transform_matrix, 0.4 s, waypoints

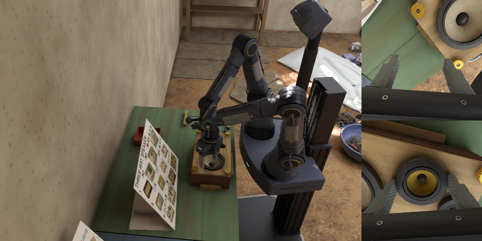R 370 -63 111, 0 0 -100, 8 -100 0, 76. L 401 154 198, 0 0 -100, -85 -53 0, 66. Base. Camera 655 1145 1209, -10 -78 -61, -99 13 1
right matrix: 0.997 0.078 0.001 0.370 0.078 -0.997 0.000 -0.063 0.001 0.000 -1.000 0.111; gripper: 0.076
left matrix: 0.535 -0.845 0.001 0.401 -0.845 -0.535 0.001 0.154 0.000 -0.001 -1.000 0.198; gripper: 0.066
base: 0.000 0.000 0.000

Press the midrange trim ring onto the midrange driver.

right matrix: 0.997 0.075 0.000 0.370 0.075 -0.997 -0.001 -0.063 0.000 0.001 -1.000 0.114; gripper: 0.091
left matrix: 0.533 -0.846 0.004 0.399 -0.846 -0.533 0.005 0.154 -0.002 -0.006 -1.000 0.197
base: 0.000 0.000 0.001
